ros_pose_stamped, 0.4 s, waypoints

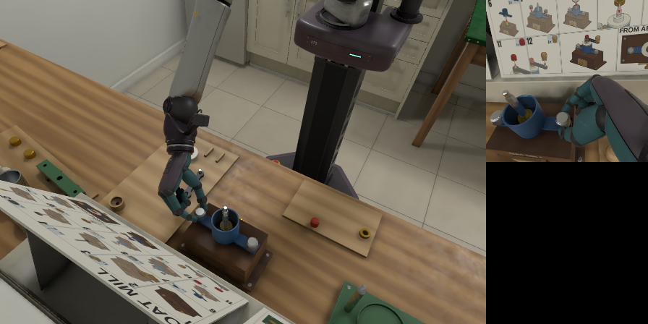R 700 -41 108, 11 69 -71, 99 -17 0, 12, tips 7 24 125, 16 59 123, 6 44 71, -10 40 63, -21 39 57. Base. Camera 1005 244 730, -58 -33 -74, -52 85 3
pose: {position: {x: 0.7003, y: -0.0412, z: 0.1081}, orientation: {x: -0.707, y: -0.598, z: -0.288, w: 0.245}}
gripper: {position: 0.0122}
thumb: {thumb_x: 0.0072, thumb_y: 0.0240, thumb_z: 0.1245}
index: {index_x: 0.0163, index_y: 0.0585, index_z: 0.1235}
middle: {middle_x: 0.0060, middle_y: 0.0439, middle_z: 0.0714}
ring: {ring_x: -0.0097, ring_y: 0.0403, ring_z: 0.0633}
little: {little_x: -0.0214, little_y: 0.0392, little_z: 0.0573}
base: {forward: 0.0000, left: 0.0000, turn_left: 0.000}

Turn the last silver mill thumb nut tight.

pose: {position: {x: 0.6821, y: -0.0449, z: 0.1073}, orientation: {x: -0.706, y: -0.596, z: -0.292, w: 0.245}}
gripper: {position: 0.0000}
thumb: {thumb_x: 0.0158, thumb_y: 0.0412, thumb_z: 0.1217}
index: {index_x: 0.0162, index_y: 0.0561, index_z: 0.1226}
middle: {middle_x: 0.0060, middle_y: 0.0440, middle_z: 0.0682}
ring: {ring_x: -0.0097, ring_y: 0.0413, ring_z: 0.0594}
little: {little_x: -0.0216, little_y: 0.0405, little_z: 0.0540}
base: {forward: 0.0007, left: 0.0007, turn_left: 0.004}
